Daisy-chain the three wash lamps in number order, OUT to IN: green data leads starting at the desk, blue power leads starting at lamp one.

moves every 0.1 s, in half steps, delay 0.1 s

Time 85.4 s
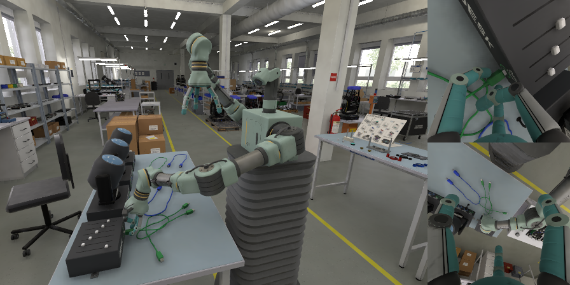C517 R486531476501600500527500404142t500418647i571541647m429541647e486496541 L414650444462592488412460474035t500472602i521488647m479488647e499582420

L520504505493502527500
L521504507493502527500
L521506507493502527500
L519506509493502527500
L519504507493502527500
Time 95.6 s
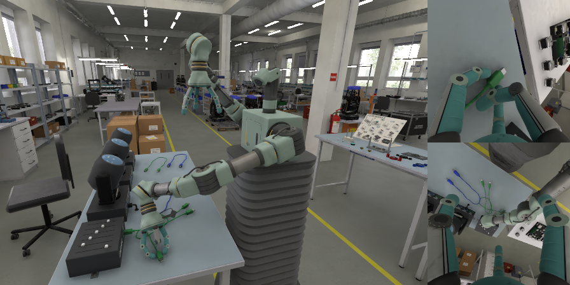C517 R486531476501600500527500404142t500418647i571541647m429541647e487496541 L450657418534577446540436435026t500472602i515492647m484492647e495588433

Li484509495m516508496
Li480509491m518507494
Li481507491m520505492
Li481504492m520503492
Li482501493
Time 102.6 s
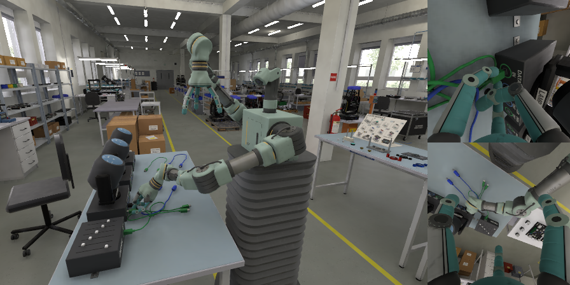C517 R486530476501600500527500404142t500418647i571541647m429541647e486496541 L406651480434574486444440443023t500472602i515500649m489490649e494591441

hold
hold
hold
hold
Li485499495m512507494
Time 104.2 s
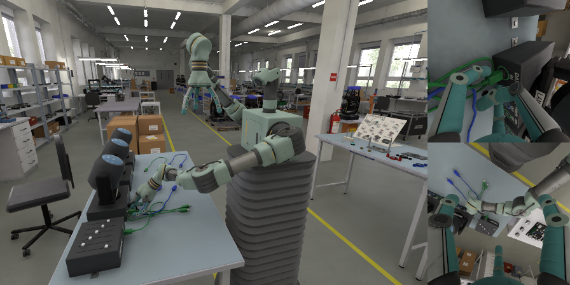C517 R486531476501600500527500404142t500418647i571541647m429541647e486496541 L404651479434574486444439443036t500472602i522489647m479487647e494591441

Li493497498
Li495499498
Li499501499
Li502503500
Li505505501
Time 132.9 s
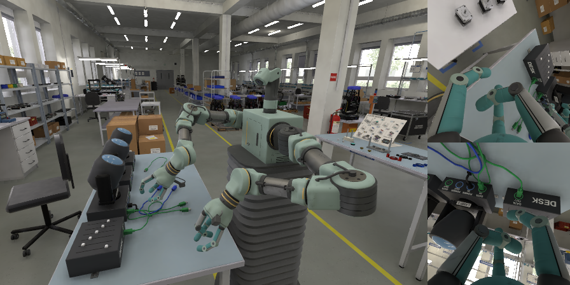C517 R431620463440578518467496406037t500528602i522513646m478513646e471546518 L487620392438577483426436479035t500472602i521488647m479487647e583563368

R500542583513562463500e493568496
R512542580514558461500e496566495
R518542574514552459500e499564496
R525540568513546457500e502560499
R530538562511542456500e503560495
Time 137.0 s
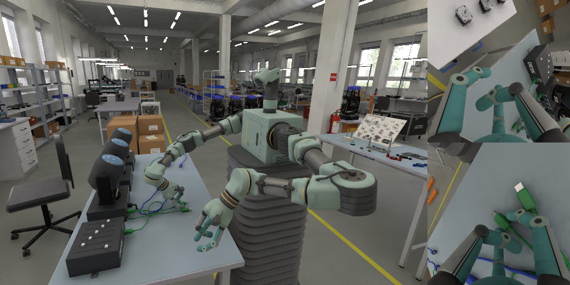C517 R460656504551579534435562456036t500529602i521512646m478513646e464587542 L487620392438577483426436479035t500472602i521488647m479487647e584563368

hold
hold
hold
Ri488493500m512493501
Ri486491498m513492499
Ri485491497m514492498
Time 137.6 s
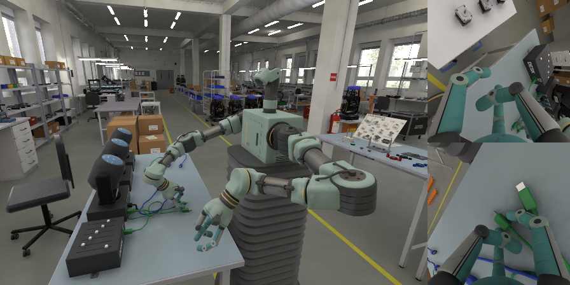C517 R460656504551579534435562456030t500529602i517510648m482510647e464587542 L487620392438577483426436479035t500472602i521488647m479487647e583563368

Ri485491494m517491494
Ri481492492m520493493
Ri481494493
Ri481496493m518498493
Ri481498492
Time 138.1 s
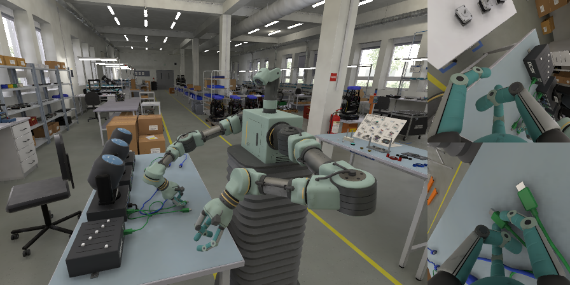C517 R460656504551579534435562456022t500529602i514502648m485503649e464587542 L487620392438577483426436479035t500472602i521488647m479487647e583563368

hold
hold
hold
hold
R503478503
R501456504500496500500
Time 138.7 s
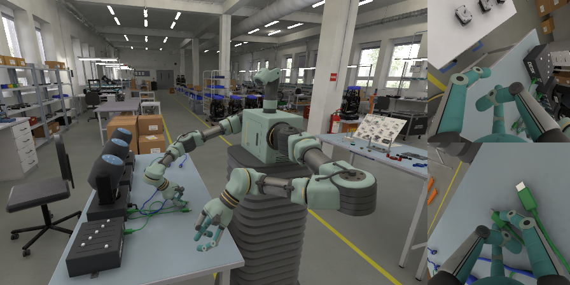C517 R460656504551579534435562456022t500529602i514502649m485503649e464586542 L487620392438577483426436479035t500472602i521488647m479487647e583563368

R489436507501482502500
R478432510500462500500e494458479
R466444513500444500500e501464465
R461460515502432499500e506470455
R459476516502428499500e507472457
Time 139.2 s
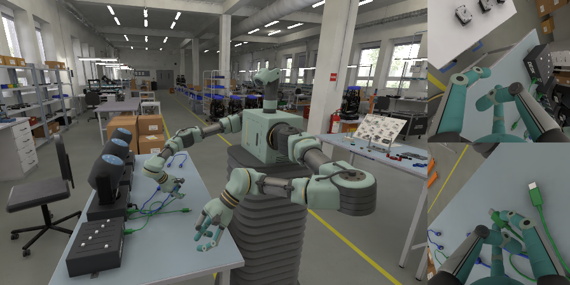C517 R455644506538579548451562438022t500528602i514502649m485503649e463578539 L487620392438577483426436479035t500472602i521488647m479487647e584563368

R457484516502426501500e506472463
R457490518502426501500e504480476
R457490518502426501500e502490493
R458494520502426501500e499496504
R458496520502426501500e497502511
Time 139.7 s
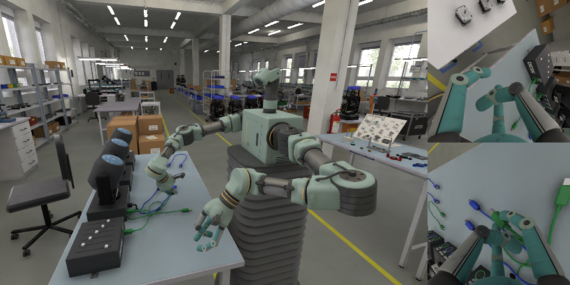C517 R446643509512578561484562424022t500529602i514502649m485503649e463574536 L487620392438577483426436479035t500472602i521488647m479487647e583563368

R458496520501426502500e493504527
R458498520501426502500e491506536
R458500520501426502500e491514542
R458500520502426501500e493524550
R458498520502426501500e495534564
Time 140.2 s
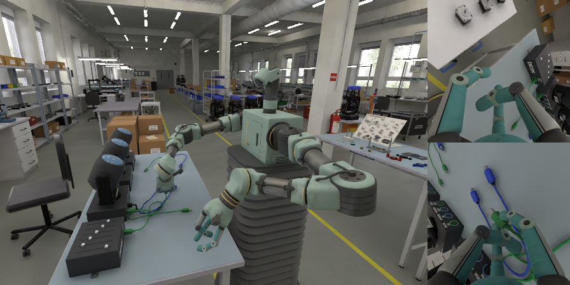C517 R435643513476577559527563427022t500528602i514502649m485503649e461575544 L487620392438577483426436479035t500472602i521488647m479487647e583563368

R458502522501426502500e497548573
R458502522501426502500e502558582
R456502522501426502500
R456502522501426502500
R457504524501426502500
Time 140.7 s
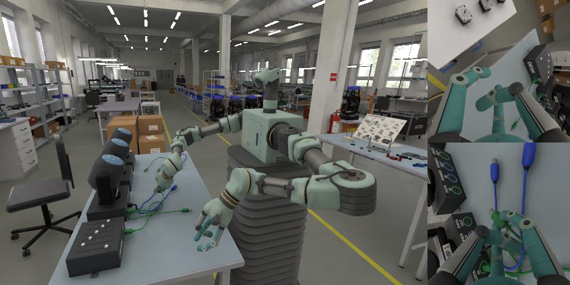C517 R425644517450577539559563450022t500529602i514502649m485503649e461585560 L487620392438577483426436479035t500472602i521488647m479487647e583563368

R455504525501426502500e519548600
R455504525501426502500e519534600
R453504523501426504500
R450506522501424504500
R446506521499424504500
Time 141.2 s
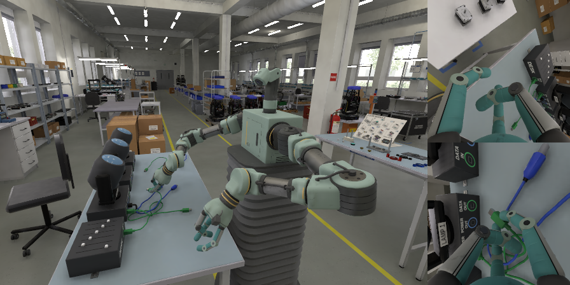C517 R415646520437577510575564485022t500529602i514502649m485503649e465591581 L487620392438577483426436479035t500472602i521488647m479487647e584563368

R443510520499424502500
R436514516499432502500
R430518509501442502500
R434518502501460502500
R447516496
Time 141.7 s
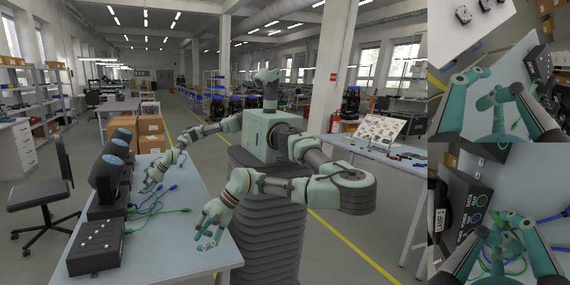C517 R403650522437576486575565514022t500529602i514503649m485503649e467588593 L487620393438577482426436479035t500472602i521488647m479487647e584563368

R469508494
R486502495498498501500
hold
hold
R501498504
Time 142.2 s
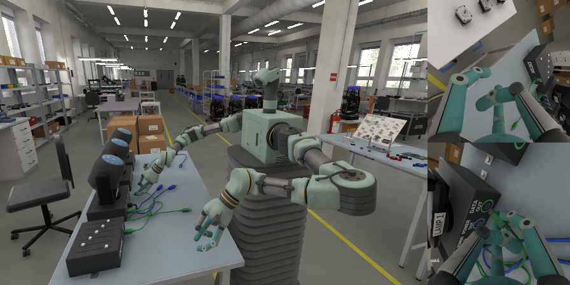C517 R399651520437576483574565517022t500529602i514503649m485503649e466588592 L487620392438577483426436479035t500472602i521488647m479487647e584563368

hold
hold
R497498503500498500500
R494498502501498498500
R490498501501496498500
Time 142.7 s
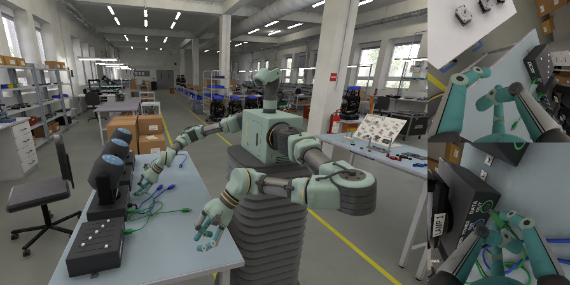C517 R398651521438576483574565517022t500529602i514503649m485503649e466588592 L487620392438577483426436479035t500472602i521488647m479487647e584563368

R487498499
R489500499501498498500
R489498499
R491498498
R491498498
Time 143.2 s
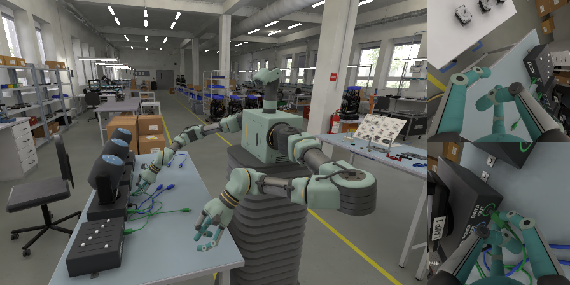C517 R396651520439577482575563519022t500529602i514503649m485503649e465587590 L487620392438577483426436479035t500472602i521488647m479487647e584563368

R489498499
R487496499
R485494498
R483494498
hold
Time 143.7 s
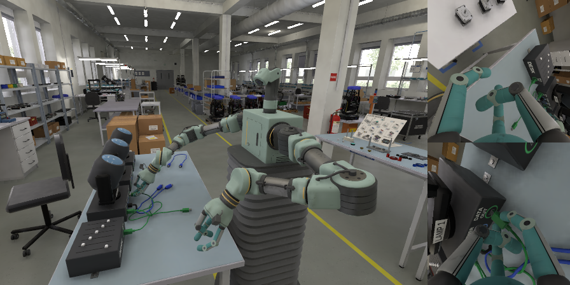C517 R393651519439578482575563519023t500528602i513504649m485504649e465587588 L487620392438577483426436479035t500472602i521488647m479487647e584563368

hold
hold
hold
Ri510506500m492505500
Ri513507500m487507500
Ri513506499m486507500
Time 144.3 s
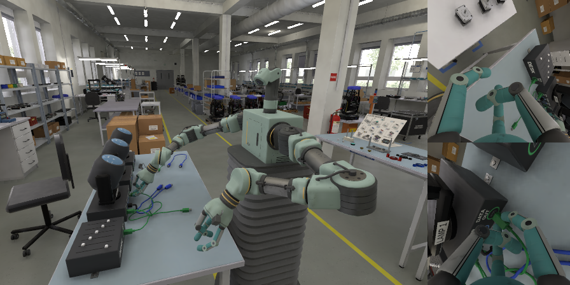C517 R392651519439577483575563519030t500529602i518508648m480508649e465587587 L487620392438577483426436479035t500472602i521488647m479487647e583563368

Ri509504500m489505500
Ri500501499m500502499
Ri497500499m506500498
Ri496500499
hold
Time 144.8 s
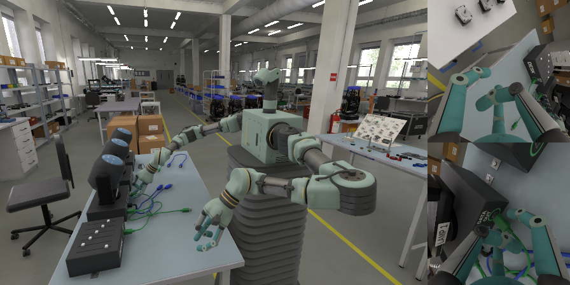C517 R392651519439577482575563519037t500528602i522512647m477512648e464587587 L487620392438577483426436479035t500472602i521488647m479487647e584563368

Rm502500499
hold
hold
hold
hold
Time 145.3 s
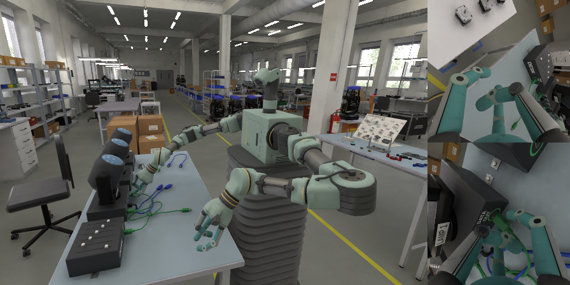C517 R392651519439577482575563519036t500529602i522512647m478512647e465587587 L487620392438577483426436479035t500472602i521488647m479487647e584563368

hold
hold
R500496500
hold
hold
R502498501
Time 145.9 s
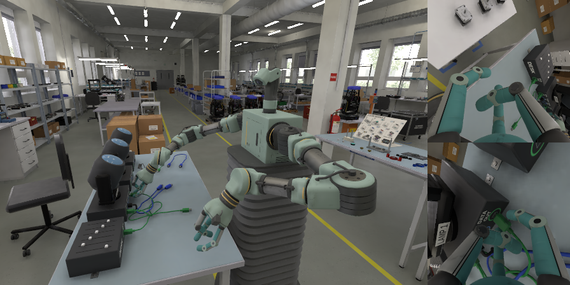C517 R392651519439577482575563519036t500529602i522512647m478512647e464587587 L487620392438577483426436479035t500472602i521488647m479487647e584563368

hold
hold
R512500505501498502500
R521504507
R529506507501496504500
R529506507
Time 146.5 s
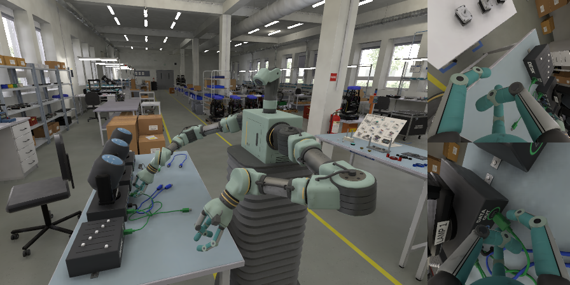C517 R394652519439577482575564520036t500529602i522512647m478512647e465587588 L487620392438577483426436479035t500472602i521488647m479487647e584563368

R522504506
R512502505502500501500
hold
hold
R502498501
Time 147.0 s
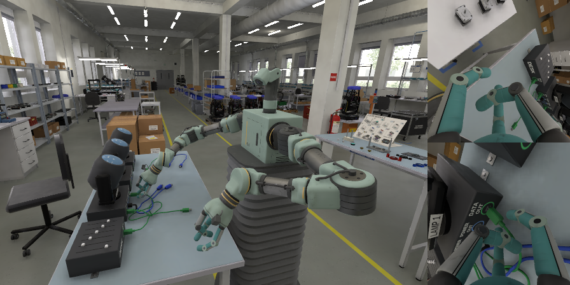C517 R397653520438576483573565521036t500528602i522512647m478512647e466588590 L487620392438577483426436479035t500472602i521488647m479487647e584563368

hold
Ri485492498m514492499
Ri483491496m516491496
Ri483490495m517491495
Ri484491493m518490492
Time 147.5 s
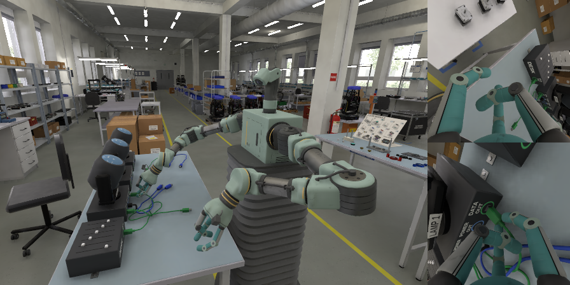C517 R397653520438577483574564521022t500529602i512506646m487507647e466588590 L487620392438577483426436479035t500472602i521488647m479487647e584563368

Ri480490489m520490490
Ri480491489
hold
hold
Rm520495490
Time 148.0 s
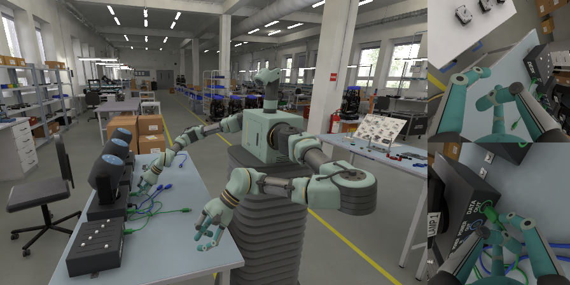C517 R398653520438577483574564521018t500528602i510503646m488503646e466588590 L487620392438577483426436479035t500472602i521488647m479487647e583563368

hold
hold
R490494503
R487492504
R482492503
R480490501
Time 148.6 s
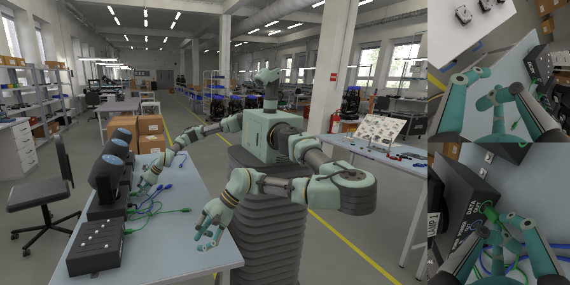C517 R397653520439577483574564521018t500529602i510504646m489504647e466588590 L487620392438577483426436479035t500472602i521488647m479487647e583563368

R479490498
R477488498499500502500
R477488498
R477486498
R475486499
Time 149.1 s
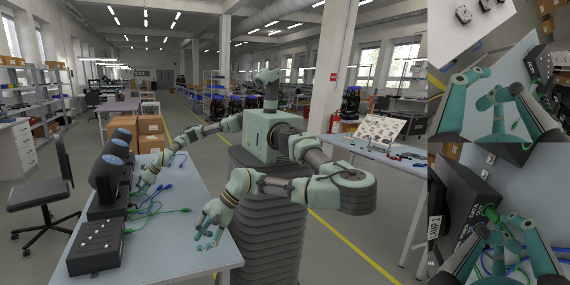C517 R396652520439577482574563521019t500528602i510507647m490507647e465588589 L487620392438577483426436479035t500472602i521488647m479487647e583563368

R475486499
R475486499
hold
hold
hold
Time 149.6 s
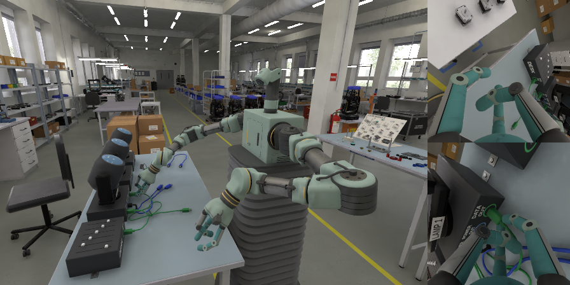C517 R395652520440578482575563521023t500529602i510510647m490511648e465587588 L487620393438577483426436479035t500472602i521488647m479487647e583563368

Ri498497497m502498497
Ri512507499m488507499
Ri512505498m488505498
Ri514501498m486502498
Ri509501500m485499499
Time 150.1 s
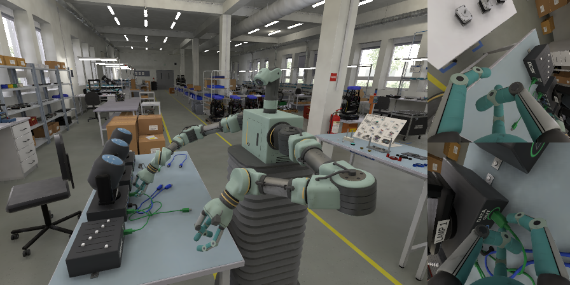C517 R391651519438577482574564521040t500529602i522516645m477517645e464587587 L486621392439577483426436479035t500472602i521488647m479487647e583563368

Ri502499501m497498501
Ri498498502m503497502
Ri497497501m507496501
hold
Ri499498500
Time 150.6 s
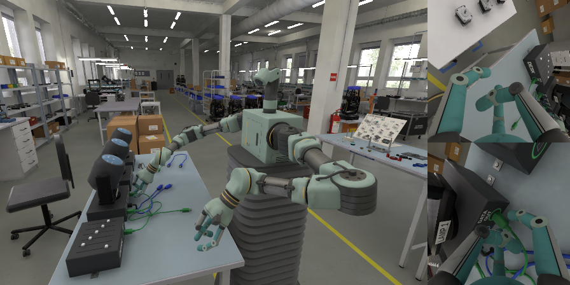C517 R392651519438576482573565521037t500529602i522514647m478513647e465587588 L487620392438577482426436479035t500472602i521488647m479487647e584563368

hold
hold
hold
hold
R514480506
R532464510500502500500
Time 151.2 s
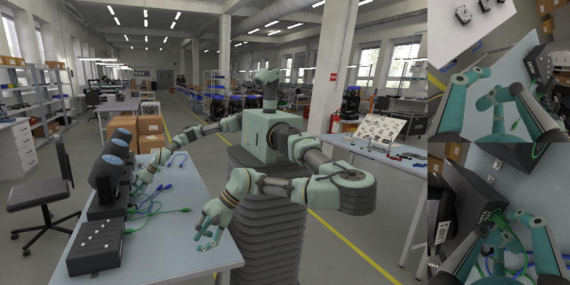C517 R392650519438576482573565521036t500528602i521513647m479513647e465587588 L487620392438577483426436479035t500472602i521488647m479487647e584563368

R563448510500518500500
R589442507500536500500
R605450498500556500500
R606462492500570500500
R600478485500578500500
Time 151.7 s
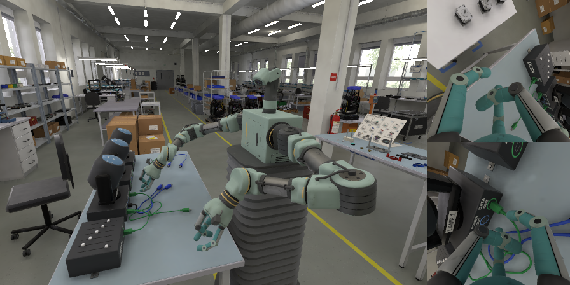C517 R408641520436577498577564502036t500529602i521513647m479513647e464585588 L487620393438577482426436479035t500472602i521488647m479487647e584563368

R595486482500580500500e482510397
R590492481500580500500e482498389
R590494481501580502500e481480385
R586496481500580500500
R584498481502582499500
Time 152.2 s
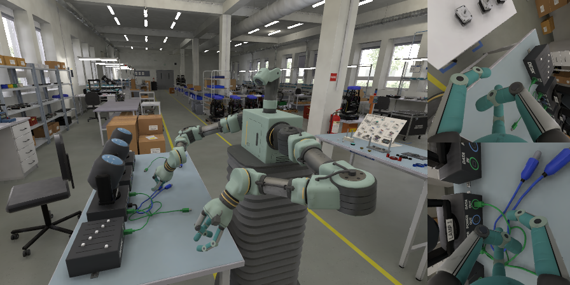C517 R425640518443577528568564465036t500529602i521513647m479513647e461584568 L487620392438577483426436479035t500472602i521488647m479487647e584563368

R578496481502582499500
R571498480502582499500
R565498480500582500500
R561500479500582500500
R554498477500582500500
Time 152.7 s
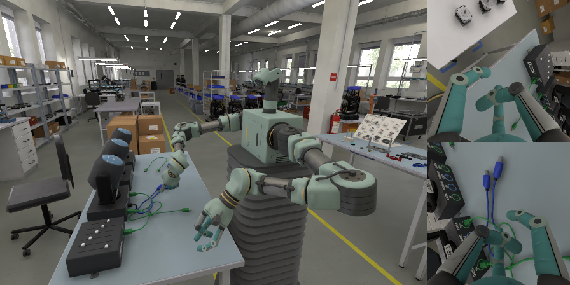C517 R440640514467577555540564434036t500528602i521513647m479513647e460571546 L487620392438577483426436479035t500472602i521488647m479487647e583563368

R549500476500582500500
R543500474500582500500e519492435
R536502473500580500500e520502443
R530502473500580500500
R526504472498580501500
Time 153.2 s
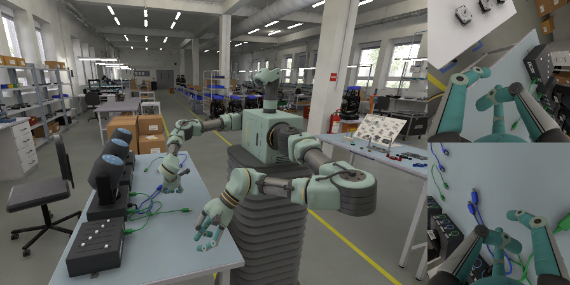C517 R450641509501576565498565424036t500529602i521513647m479513647e463567533 L487620392438577483426436479035t500472602i521488647m479487647e583563368

R521502469498580501500
R514502469498580501500
R509502466498580501500e518532468
R505504465498580501500e518560481
R504504468498580501500e518576489
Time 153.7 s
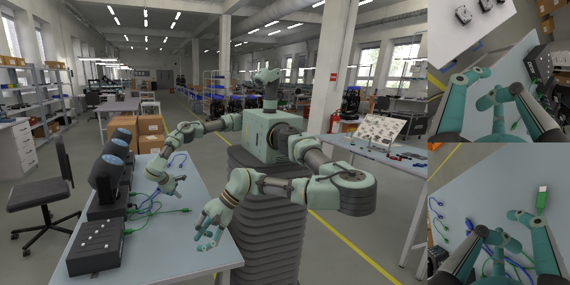C517 R454642501535577554457564436036t500529602i521513647m479513647e466571527 L487620392438577483426436479035t500472602i521488647m479487647e583563368

R503506472499580498500e519572493
R503506474499580498500e513552496
R505506474500578500500
R505504472500574500500
R505502474500568500500
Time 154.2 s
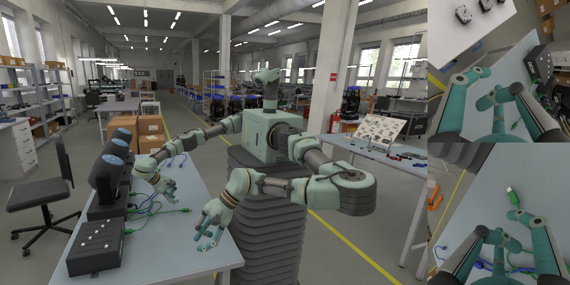C517 R455643494559576527431564468036t500529602i521513647m479513647e467581529 L487620392438577483426436479035t500472602i521488647m479487647e583563368

R503502481500554500500
R505500488500540500500
hold
hold
R504496501
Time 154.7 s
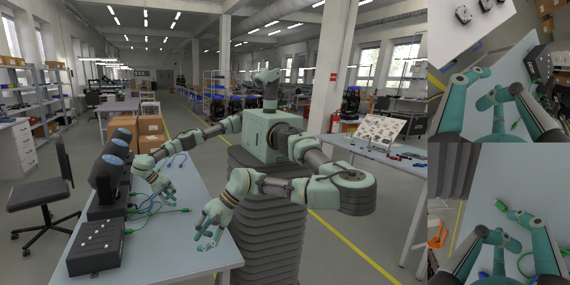C517 R455644489564576508424565492036t500528602i521513647m479513647e465582535 L487620392438577483426436479035t500472602i521488647m479487647e584563368

hold
hold
hold
hold
hold
